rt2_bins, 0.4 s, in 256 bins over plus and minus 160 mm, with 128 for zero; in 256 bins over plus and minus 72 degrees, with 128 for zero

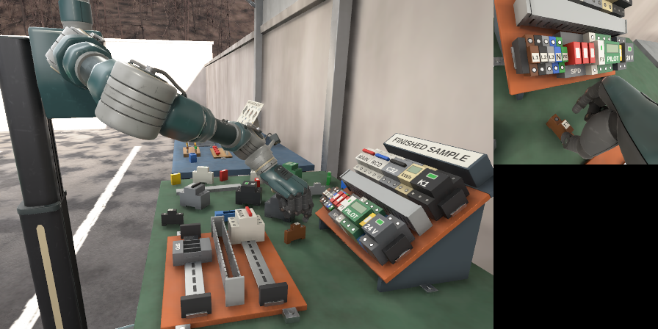R 520 -387 70, 18 2 -98, 54 -84 8, 19, tips 15 23 124, 15 71 125, 6 43 74, -10 40 66, -21 39 59. Base. Camera 153 -981 390, 35 90 -27, 93 -37 0

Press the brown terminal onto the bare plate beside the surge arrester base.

0 128 129 130 122 138 181 204 128 128 128 128 128 128 128 128 128 128 128 128 128 128 128 128 128 128
